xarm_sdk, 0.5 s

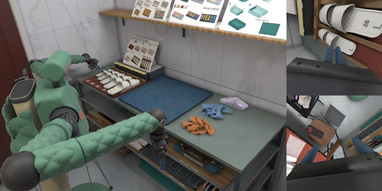R 491 -552 275, 0 0 -100, 0 100 0, 110. L 317 1056 91, 54 30 -79, -69 -39 -62, 10. Base. Camera 297 -1325 1043, 17 86 -49, 97 -23 -8
right.set_servo_cartesian([491.2, -551.7, 274.7, 180.0, -0.2, 180.0])
right.set_gripper_position(850)
left.set_servo_cartesian([316.6, 1055.6, 91.1, -142.0, -0.1, -60.6])
left.set_gripper_position(77)
base.move(0.0, 0.0, 0.0)

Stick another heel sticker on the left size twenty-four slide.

right.set_servo_cartesian([490.5, -552.1, 275.4, 179.9, -0.1, 180.0])
left.set_servo_cartesian([323.9, 1059.7, 62.6, -142.0, 0.0, -60.5])
base.move(0.0, 0.0, 0.1)
